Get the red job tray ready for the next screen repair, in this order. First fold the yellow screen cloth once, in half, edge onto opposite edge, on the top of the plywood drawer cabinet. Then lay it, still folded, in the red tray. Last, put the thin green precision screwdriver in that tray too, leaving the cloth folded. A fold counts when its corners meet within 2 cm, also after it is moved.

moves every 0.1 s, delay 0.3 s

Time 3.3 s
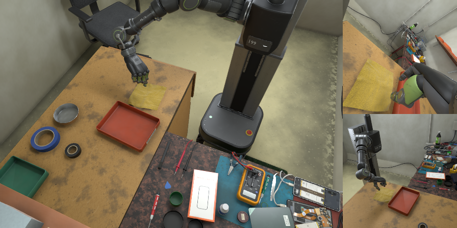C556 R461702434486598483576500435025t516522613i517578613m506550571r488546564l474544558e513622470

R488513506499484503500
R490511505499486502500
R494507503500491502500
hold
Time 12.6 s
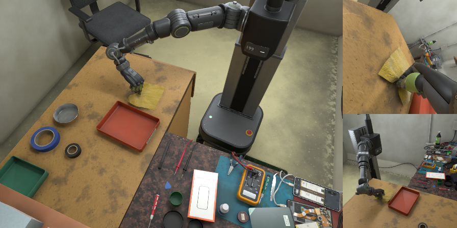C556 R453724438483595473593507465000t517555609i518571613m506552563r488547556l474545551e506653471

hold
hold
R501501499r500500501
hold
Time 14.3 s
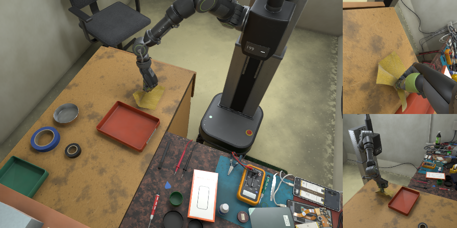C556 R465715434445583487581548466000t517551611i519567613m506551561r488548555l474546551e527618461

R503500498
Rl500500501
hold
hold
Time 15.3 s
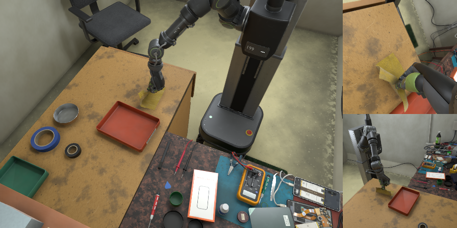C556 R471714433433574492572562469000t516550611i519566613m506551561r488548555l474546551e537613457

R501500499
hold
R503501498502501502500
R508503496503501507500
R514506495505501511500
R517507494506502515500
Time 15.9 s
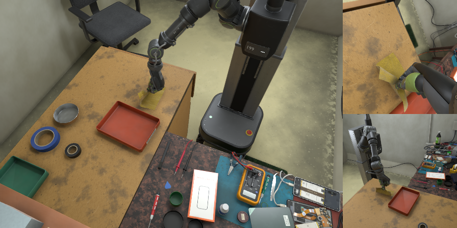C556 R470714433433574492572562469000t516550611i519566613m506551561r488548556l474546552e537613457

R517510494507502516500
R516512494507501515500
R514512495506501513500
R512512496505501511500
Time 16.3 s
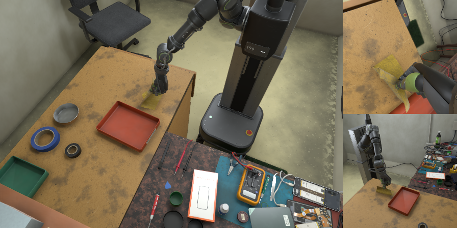C556 R474716432424564497562573471000t516550611i519566613m506551561r488548556l474546552e545613453

R509509497503500507500
R505505497501500504500
R501501498500500501500
hold
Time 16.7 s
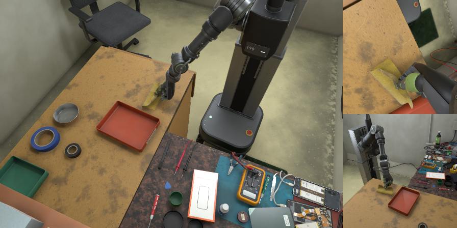C556 R480720431413549503547585477000t516550611i519566613m506551561r488548556l474546552e555617445

hold
hold
hold
hold
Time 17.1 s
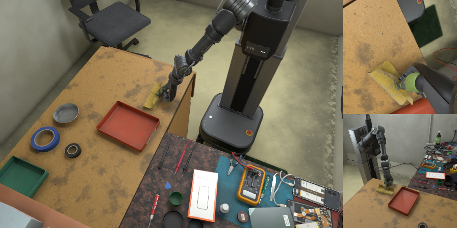C556 R481721430411546504544587478000t516550611i519566613m506551561r488548556l474546552e556618444

R500500498
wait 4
R500499499t501506498m500499501
Rt500498500i500499500m500499503r500500501l500500501
R499498499t500485502i500504500m500498504r500500503l501498503
Rt500481502i499507501m500500504r500499507l501498505
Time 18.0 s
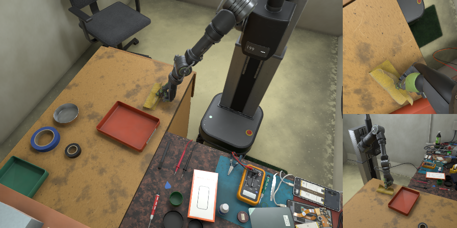C556 R481721430411546503544587477000t516550611i519566613m506551561r488548556l474546552e556618444

R499499498t500480501m500501505l500499504
R500499498m500501505l500500503
R500498499l500500502
Rm500500502r500500501
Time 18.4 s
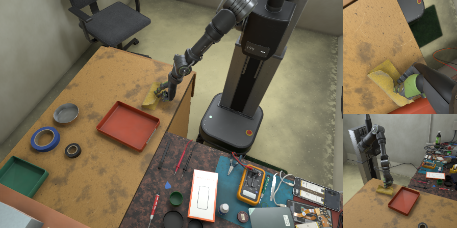C556 R480720430411546503544587477006t516537613i518568613m506549566r488547561l475544555e557617444

R500499499
R499499499
hold
hold
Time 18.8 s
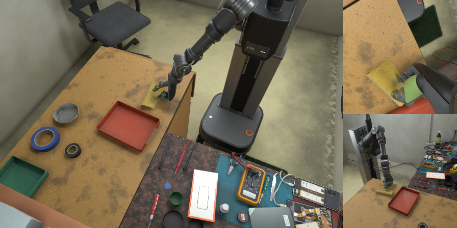C556 R480719430411546503544587477017t516528613i518571613m506550570r488546563l474544558e557617444

hold
R505496496t500495500i499506500e500495505
R508492495500500498500t500493501i499509500
R507488496498500492500t500494500
R503486498496500487500
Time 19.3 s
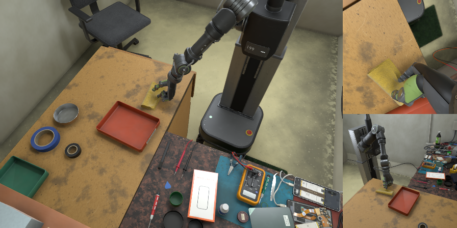C556 R480719431411546503544587477017t516527613i518571613m506550570r488546564l474544558e557617445

R496487499494500483500t500498500
R492489501494500482500
R489493502495500481500
R488496502496500482500
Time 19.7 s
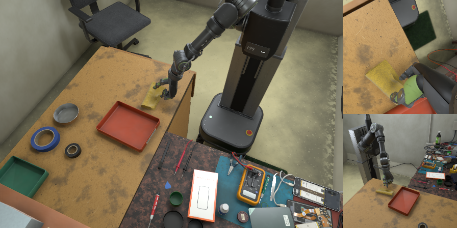C556 R482715430416554502552582475028t516521613i517579613m506550571r488546564l474544558e557614448

R485500503496500481500e460507515
R483503503496499481500e457512515
R481505505496499482500e456517513
R480506505497499482500e458522512
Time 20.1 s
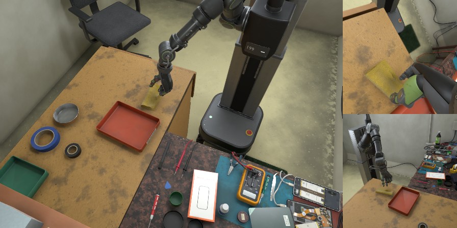C556 R478712431435576497573561470029t516520613i517580613m506550571r488546564l474544558e542613455

R480506504497500482500
R480506504497500482500
R479506504496500481500
R480506504496499482500
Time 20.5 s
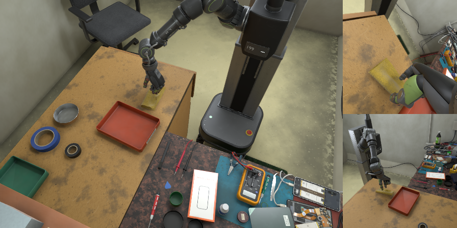C556 R472714432454589492585541468029t516520613i517580613m506550571r488546564l474544558e530618458

R482505504497499485500
R487503503497500489500
R493501501498500493500
R498500500
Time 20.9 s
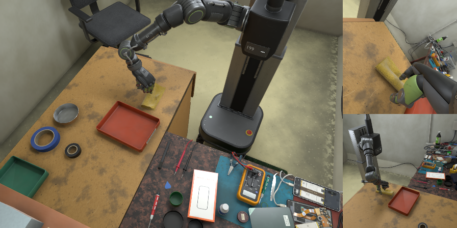C556 R464717435481597487594514468029t516520613i517580613m506550571r488546564l474544558e512638463

hold
hold
hold
hold
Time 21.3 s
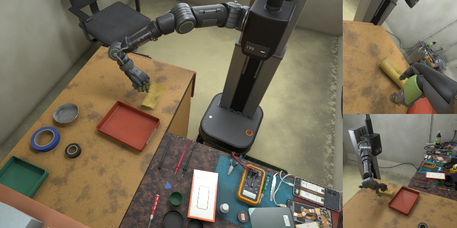C556 R461717436490598485594505467029t516520613i517580613m506550571r488546564l474544558e509645466

hold
R502501499
hold
hold
hold
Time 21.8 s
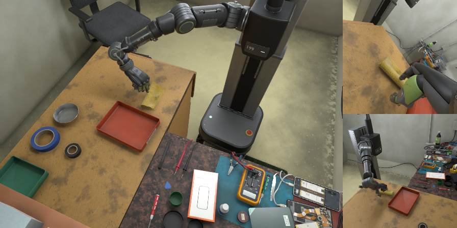C556 R461717436490598485594505467029t516520613i517580613m506550571r488546564l474544558e509645466

R501507499
R502513499
R503516498501501500500
R505514497
R508509496501500500500
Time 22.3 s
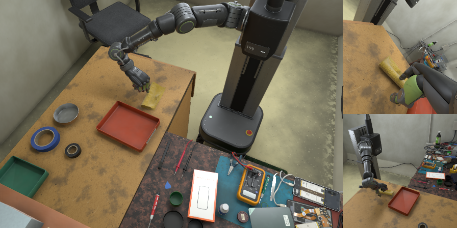C556 R461718436490598485594505468029t516520613i517580613m506550571r488546564l474544558e509645465

R510505496502500500500
R511502496502500500500
R510501496502500499500
R507501497
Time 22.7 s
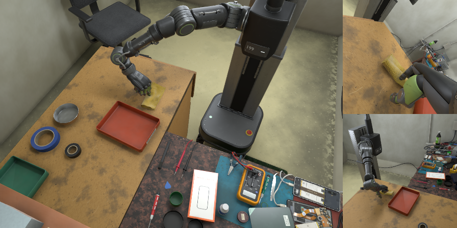C556 R463723435490599486594505467029t516520613i517580613m506550571r488546564l474544558e509647464

R503500498501500500500
hold
hold
hold
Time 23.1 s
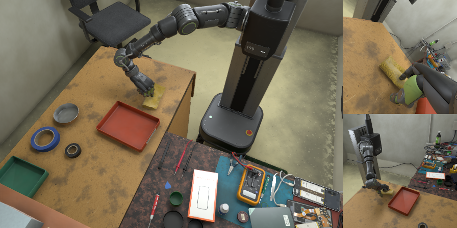C556 R466724434491599489594505467029t516520613i517580613m506550571r488546564l474544558e511644462

R504501497502500499500
R506502495503500498500
R507504494502499498500
R505504495501499498500
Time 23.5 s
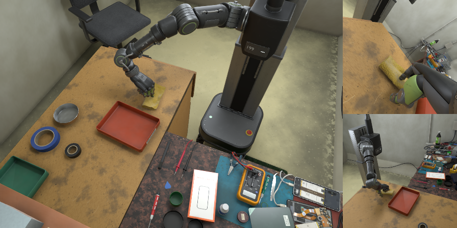C556 R466724434490599489594506467029t516520613i517580613m506550571r488546564l474544558e511644462

R503503497
hold
hold
R501501499
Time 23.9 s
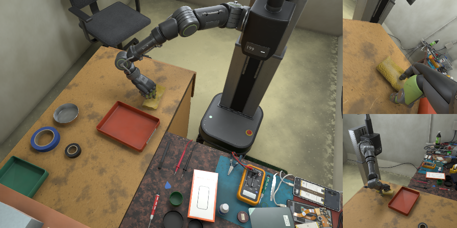C556 R468725432493599492595504468029t516520613i517580613m506550571r488546564l474544558e511645461

R501502499
hold
R501502499
R501503499
hold
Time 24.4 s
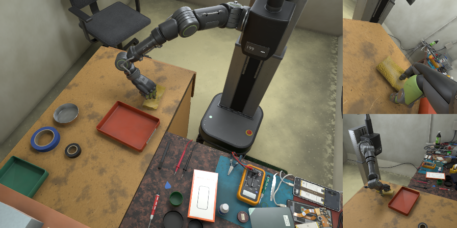C556 R469725432493599491595504468029t516520613i517580613m506550571r488546564l474544558e511646461

hold
Rt500504500i500498500
R501502499501500501500t500506500i500495500
Ri500496500
Rt500506500
Rt500504500i500497500
Rt500504500
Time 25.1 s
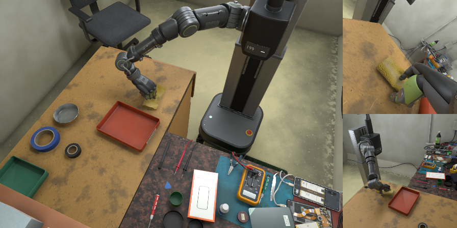C556 R469725432493599492595504468027t516521614i517579613m506550571r488546564l474544558e511646460

Rt500505500i500502500
Rt501505500
Rt501506500
Rt501507500
R501503499t500507499
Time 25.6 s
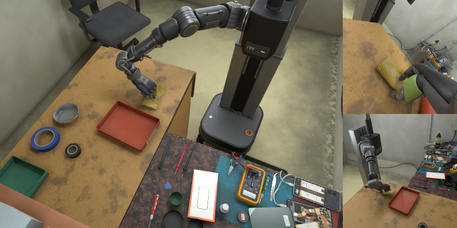C556 R469725432492599492595505468020t516528614i517578613m506550571r488546564l474544558e512645460

Rt501509499
R501503499500500500500t501509499
hold
Rt501509499
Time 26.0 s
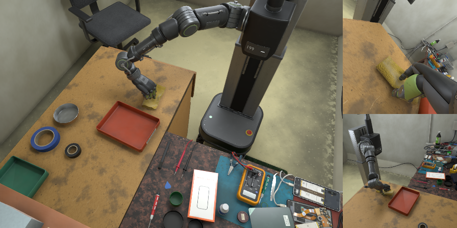C556 R469725432492599492595505468017t516531614i517579613m506550571r488546564l474544558e512645460

Rt501508499
Rt501508499
Rt501508499
Rt501508498
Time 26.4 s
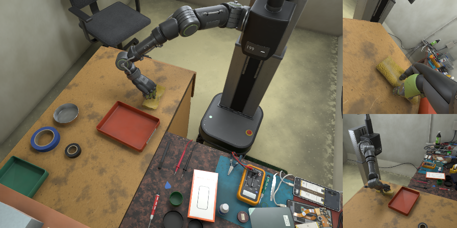C556 R468725432491599492595506468012t515536614i517579613m506550571r488546564l474544558e512645460

R501502499t501509498
hold
hold
Ri500496500
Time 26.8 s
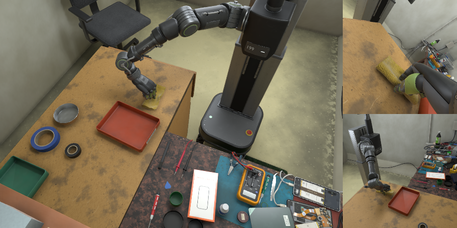C556 R469725432492599492595505468006t516542614i517579613m506550571r488546564l474544558e512645460

Rt501508497i501490500m500500498r500500498l500500499
R501501499t502514494i502484499m500500497l500500498
Rt502515493i502484498r500500498
Rt502513493i502484497m500500497r500500498l501500498
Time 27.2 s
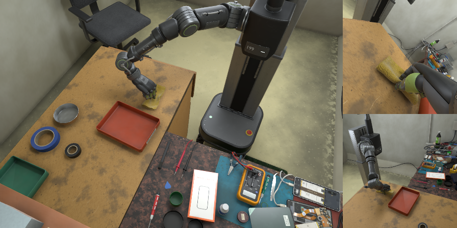C556 R469725432492599492595505468000t517549612i517576613m506550570r488546563l474544558e512645460

Rt502512494r500500498l501500498
Rm500500497r500500498
R500500499r500500498l500500498
R501498499500500498500m500500498r500500498l500500498
R501493498499500496500m500500498r500500498
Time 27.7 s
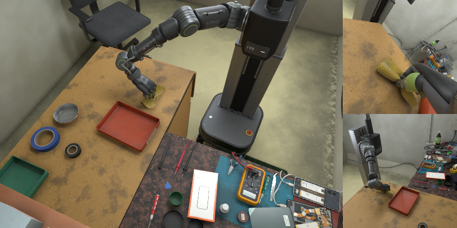C556 R469725432492599492595505468000t517555609i518570613m506551566r488547560l475544555e512645460

R501489498498500495500m500500498r500500498l500500498
R502487498498500494500m500500498r500500498
R503486499498502493500m500500498r500500498
R502485498497503492500m500500498r500501498l500501499
R503482498496505490500
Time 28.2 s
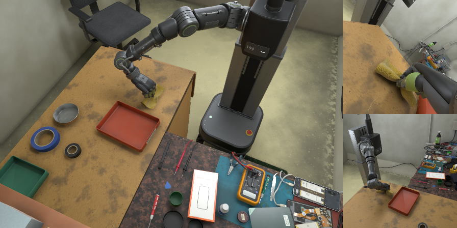C556 R469723432496599490595500468000t517555609i518570613m506551565r488546558l475544553e511646461

R504480498495506488500
R504480497495506489500l499501500
R504483497497504491500m500499498
R503488498498503494500
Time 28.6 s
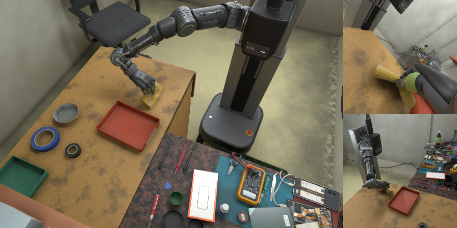C556 R470715432509599485592486464000t517555609i518570613m506552563r488547555l475545551e509648465

hold
R502499499
hold
hold
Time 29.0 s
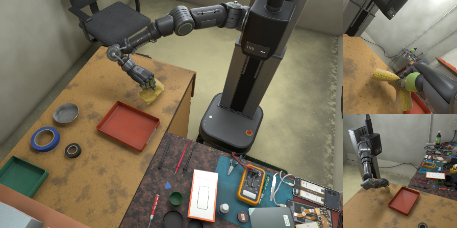C556 R471709431518596481588475460000t517555609i518570613m506552563r488547555l474546551e508649467

hold
hold
hold
hold
